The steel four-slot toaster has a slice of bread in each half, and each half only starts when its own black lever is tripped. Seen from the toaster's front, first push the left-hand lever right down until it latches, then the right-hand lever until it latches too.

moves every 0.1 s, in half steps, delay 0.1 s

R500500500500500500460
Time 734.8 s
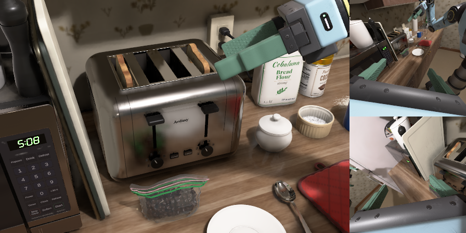C536 R510550354413548505520525595110e598587359 L437557264550535579571535439110e445589179

R494508508499504497460
R486518520497512492460
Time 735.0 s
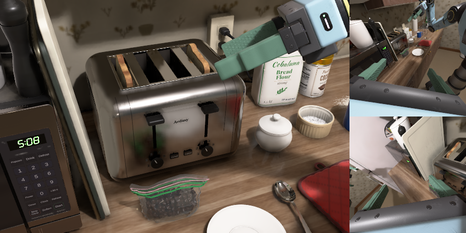C536 R510550354413548506520525595100e598587359 L437557264550535579571535439110e445589179

R476530533496520485460
R470538541494526480460
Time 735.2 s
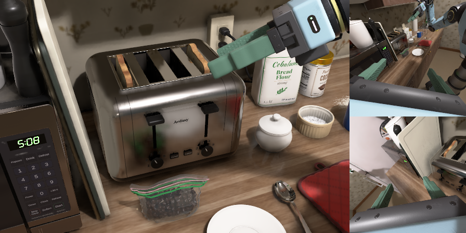C536 R508553357415552510526525593071e598586359 L437557264550535579571535439110e445589179

R466542544494530480460
R469542543495532478460
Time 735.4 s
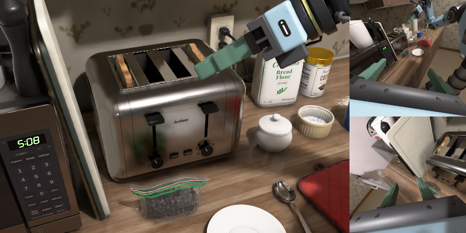C536 R505557361421559517537525589043e599581361 L437557264550535579571535439110e445589179

R472542542493532477465
R472540540492530479500
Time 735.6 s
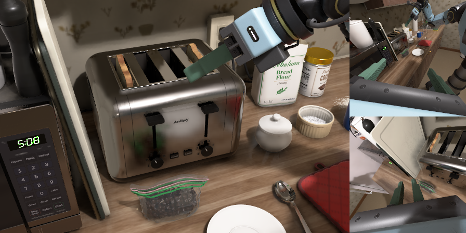C536 R502562366428565524550523584014e599574364 L437557264550535579571535439110e445589179

R473540538494530480500
R476538537495532478500
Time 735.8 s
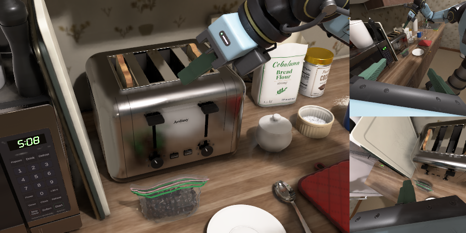C536 R498566370437572530561522577000e598565367 L437557264550535579571535439110e445589179

R479536536493532477500
R479538535493530477500
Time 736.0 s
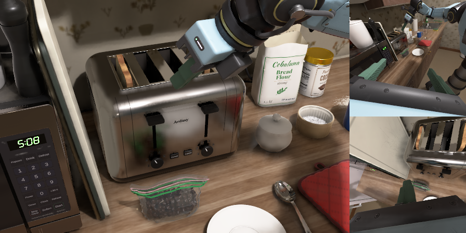C536 R496570374447577535571517568000e595554369 L437557264550535579571535439110e445589179

R483538532494530480500
R485538533494530480500e438412500
